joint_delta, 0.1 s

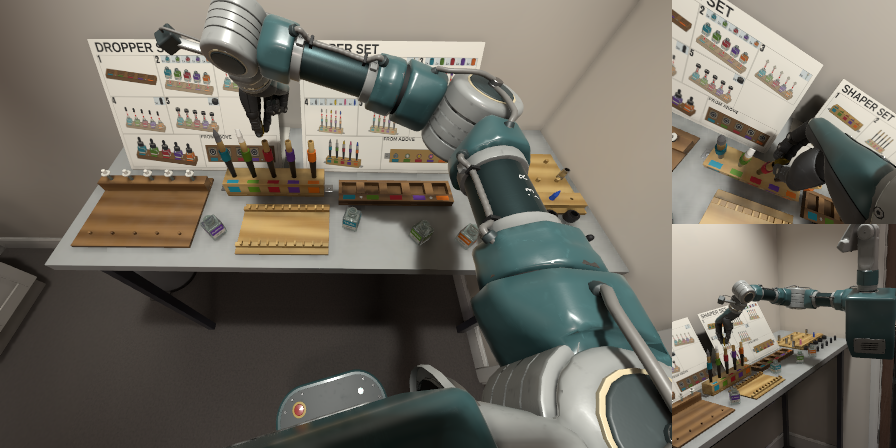R joints 86 22 -74 91 55 -96 86, 615 14 190, -4 15 -99, 93 -34 -9, 4, tips 16 36 124, 24 55 126, 6 55 125, -10 42 59, -22 41 54. Torso joints 648. Base. Camera 123 -20 537, 53 -14 -83, -25 -97 0

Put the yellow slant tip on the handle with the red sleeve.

R487501493506485507512496t500504499i499497499m500497499l500500500 B500500500
